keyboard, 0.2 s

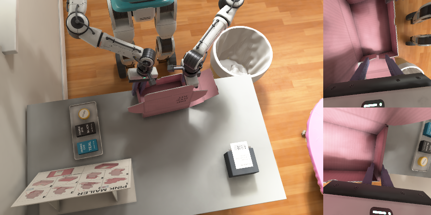R -96 1284 535, -23 95 -21, -93 -28 -22, 22. L 141 1236 543, 0 100 -1, -20 1 98, 61. Base. Camera 2083, 2 94 33, 100 -2 0

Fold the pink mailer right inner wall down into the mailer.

R> z22
